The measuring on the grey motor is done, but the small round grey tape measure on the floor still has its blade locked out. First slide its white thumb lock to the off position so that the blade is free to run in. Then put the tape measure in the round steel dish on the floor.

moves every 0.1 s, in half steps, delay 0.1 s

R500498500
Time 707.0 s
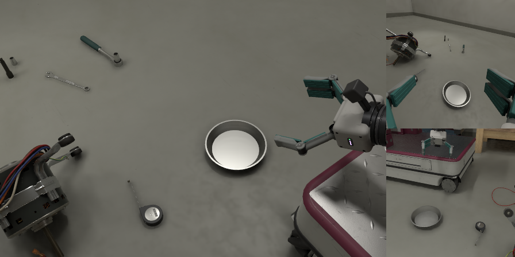C553 R537638362425539553553489584120e592541376

R498498497504500499500
R494500495510502497500
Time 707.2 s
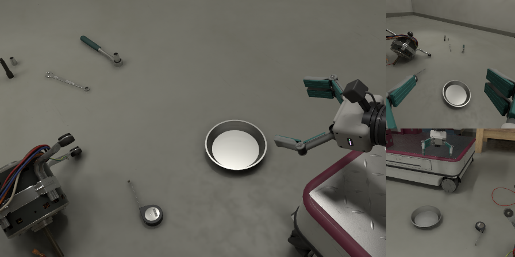C553 R537638362425539553553488584120e592541376

R484504492519506496500
R474510484527508493500
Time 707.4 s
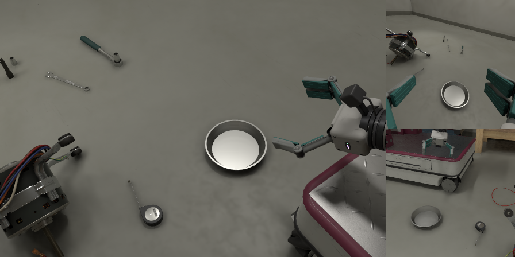C553 R536638361426537556554483583120e591543376

R466514480532510487500
R463516479533512484500
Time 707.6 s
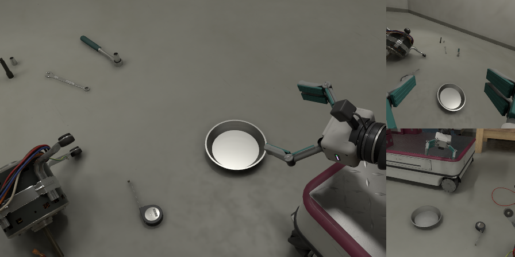C553 R533640359429533562556472578120e589550375

R456518480528514480500
R451520479521516475500
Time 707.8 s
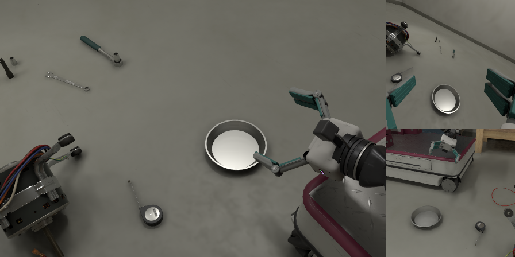C553 R527643356436530571557456570120e582563372

R446522479515516470500
R443524482510516466500
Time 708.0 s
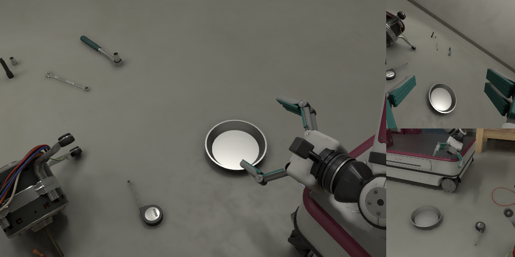C553 R522645354442531575556448564120e580566371

R444522486503514466500
R440524488497512465500
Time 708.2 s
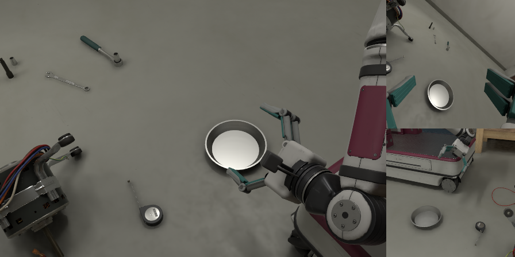C553 R516648353451535580552439559120e573572369

R440524491493508466500
R438526492487506465500e427490490
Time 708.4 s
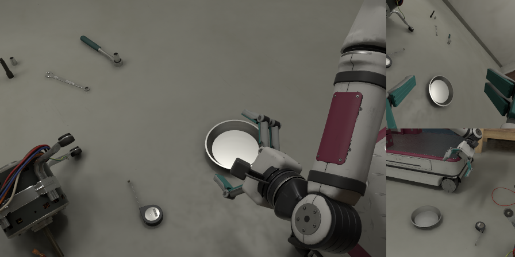C553 R508652351462544581544432558120e565575366

R436526496484502467500e406464495
R432528501481496467460e399444496
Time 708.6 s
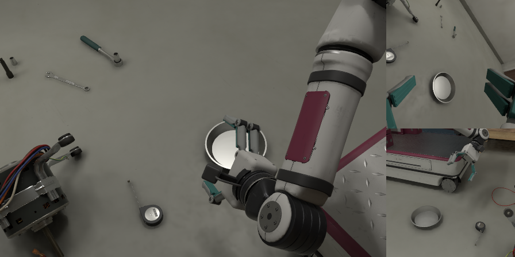C553 R502654351467551580538430561120e560574366

R435532502478490469460e423448495
R436532503477486475460
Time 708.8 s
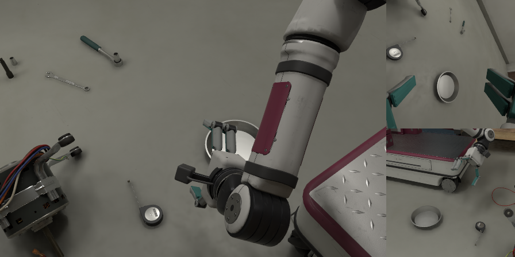C553 R495658351472560575528430566118e549569365

R443530503476480480462
R447530505475474486500
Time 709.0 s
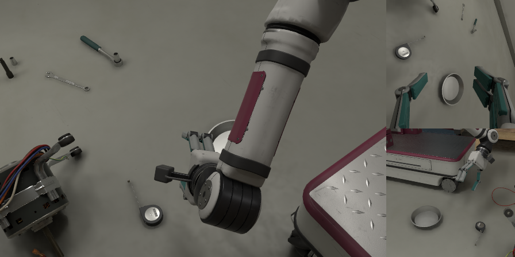C553 R488662351474568568518434573074e543565364

R457530506474472491500
R463530504475470496500
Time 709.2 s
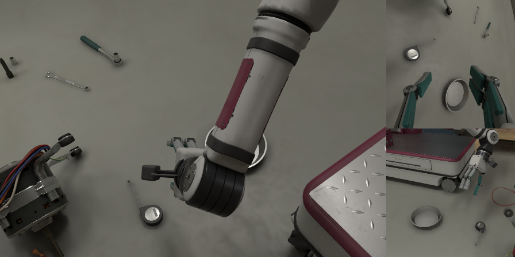C553 R482666352472575559507440580073e542561365

R468530503474468498500
R474530501475468503500
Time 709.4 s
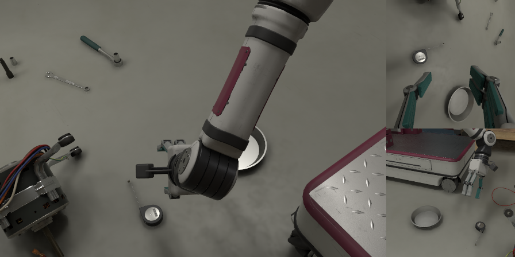C553 R478670352467581549497448585073e542559366

R478528501475470506500
R482528498476470507500
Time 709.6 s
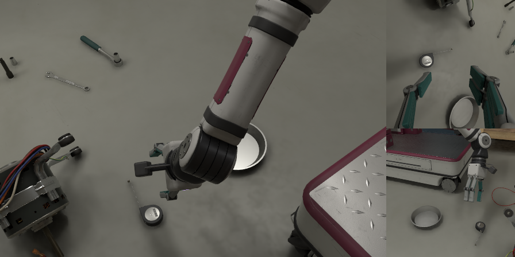C553 R475673352461584537488456589073e544557367

R484530499477468509500
R488530496477468509500
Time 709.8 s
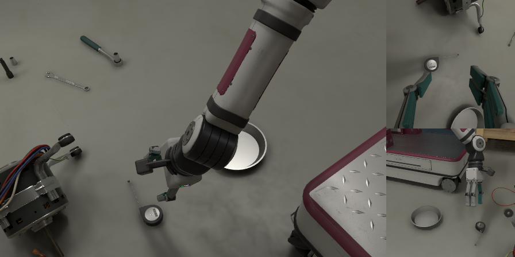C553 R472678352454586522476465590073e547557368

R491530494475470510500
R494532495476470512500
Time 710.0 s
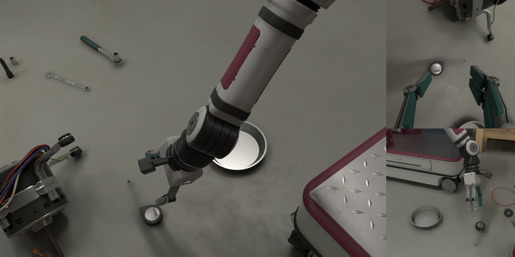C553 R471680352451586512469470590073e548558369

R495534493478470513500
R499532491478472513500
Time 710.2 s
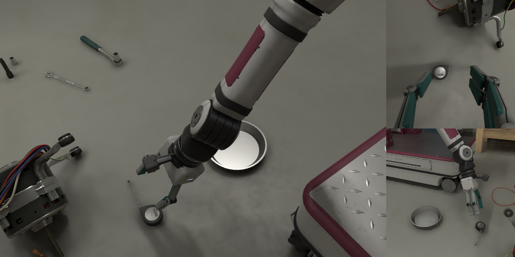C553 R470684351447585499460476589073e551561369

R500532490476472515500
R500532490479474515500
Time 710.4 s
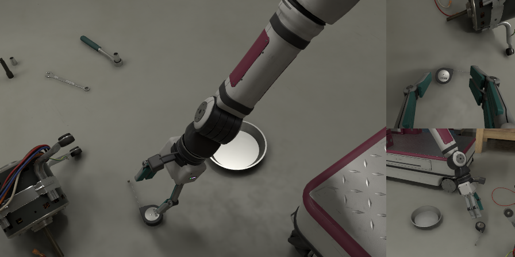C553 R469689350443580482450483585073e555569367

R503528490484478512500
R504516492489486508500
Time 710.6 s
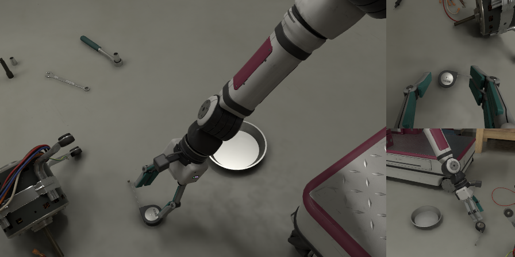C553 R469692349441577474445486582073e556572366

R503506498493492505500
R502502499
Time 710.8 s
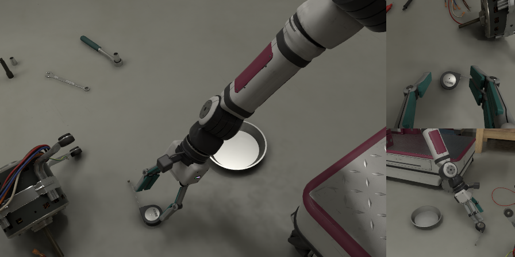C553 R469693348441574468441487580073e557576364

hold
hold
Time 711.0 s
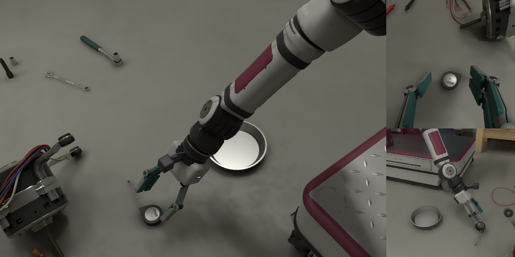C553 R469694348441574468441487579073e557578363

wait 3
R503492500
hold
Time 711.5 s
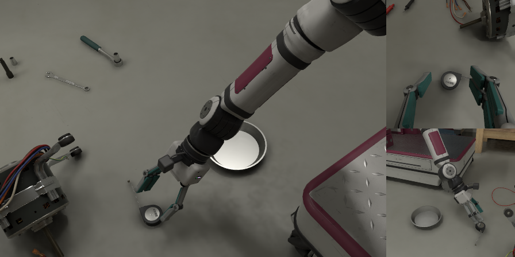C553 R469694348441574468441487579073e557577363

hold
R499498498
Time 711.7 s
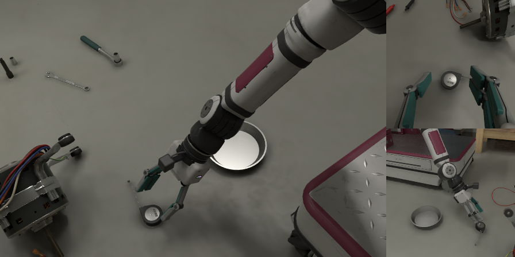C553 R469693348441574468441487580073e557577363

R492506499
R484516499
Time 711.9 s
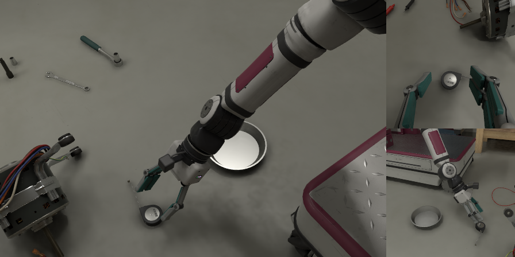C553 R469694348441574468441487579073e556578363

R482528498500502500500
R482536496
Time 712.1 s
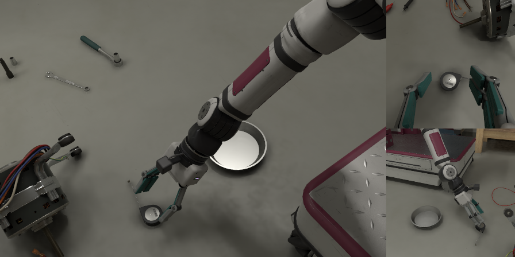C553 R468696348441574468441487579073e555579362

R485536493e461528469
R489532495e448514471
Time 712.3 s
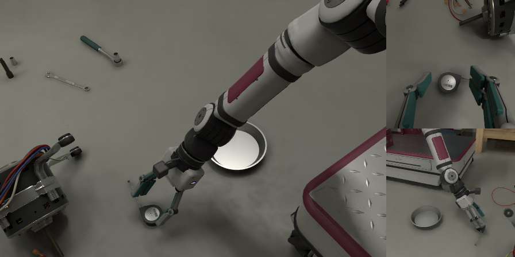C553 R466700348441574468441488580073e552583358

R492520499e458506478
R496510501501502502500e471502486
